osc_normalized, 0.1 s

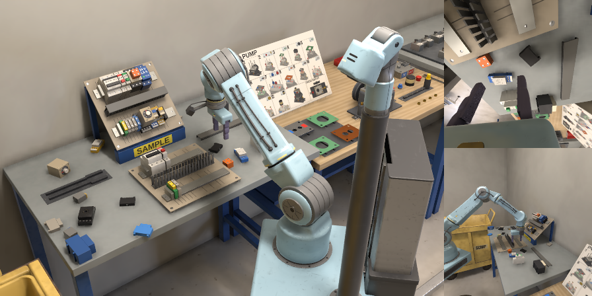R 386 -451 112, 0 0 -100, 65 -76 0, 59. Base. Camera 62 1122 1089, 16 -82 -55, -98 -17 -3

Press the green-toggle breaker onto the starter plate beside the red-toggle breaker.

[-0.110, -0.063, -0.013, -0.003, -0.002, -0.009, -0.64, 0.000, 0.000, 0.000]
